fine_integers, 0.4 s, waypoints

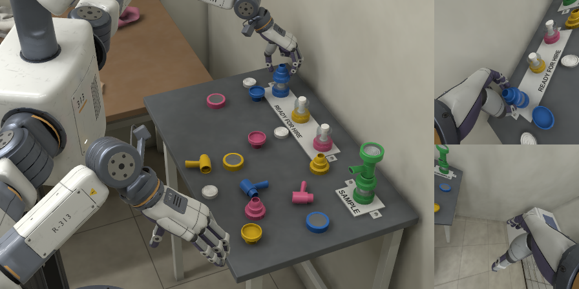R 400 -330 319, 0 0 -100, 100 0 0, 96, tips 15 -12 123, 21 106 124, 4 106 125, -13 107 122, -28 104 102. L 511 549 90, 1 -1 -100, -100 7 -1, 45, tips 16 -17 125, 24 -76 125, 6 -77 126, -10 -41 65, -22 -39 59. Base. Camera 561 -1046 1186, -11 74 -66, 99 14 -1
40000,-32998,31878,-22217,-22206,2,9600,1494,-1203,12306,2112,10564,12424,394,10633,12532,-1255,10668,12163,-2814,10436,10223,51124,54892,8966,-21338,22985,-244,4481,1553,-1670,12452,2352,-7608,12540,643,-7694,12567,-984,-4065,6525,-2150,-3926,5895,0,0,0

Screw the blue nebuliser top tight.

39982,-32988,31881,-22216,-22211,2,9600,1492,-1200,12307,2112,10562,12425,393,10631,12533,-1256,10666,12164,-2815,10434,10224,51233,54798,8959,-26998,15926,-199,4499,1576,-1611,12462,2400,-7590,12542,571,-7763,12562,-986,-4068,6539,-2093,-3932,5973,-3,-3,1
